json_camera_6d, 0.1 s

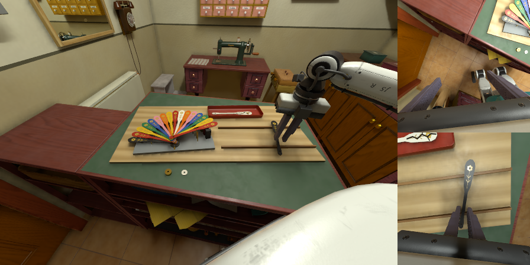R 314 18 525, 0 72 70, 96 18 -19, 18. L -408 47 153, 0 72 69, 91 -28 29, 128. Base. Head -24 44. Camera 430, 0 -72 -69
{"right": {"position": [0.314, 0.018, 0.525], "rotation": [0.262, -0.672, 0.692, 0.965, 0.183, -0.188], "gripper": 0.018}, "left": {"position": [-0.408, 0.047, 0.153], "rotation": [-0.406, -0.635, 0.657, 0.914, -0.282, 0.292], "gripper": 0.128}, "base": [0.000, 0.000, 0.000], "head": [-0.417, 0.768]}

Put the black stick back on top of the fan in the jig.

{"right": {"position": [0.314, 0.022, 0.529], "rotation": [0.264, -0.672, 0.691, 0.965, 0.183, -0.190], "gripper": 0.018}, "left": {"position": [-0.408, 0.047, 0.153], "rotation": [-0.406, -0.635, 0.657, 0.914, -0.282, 0.292], "gripper": 0.128}, "base": [0.000, 0.000, 0.000], "head": [-0.415, 0.767]}
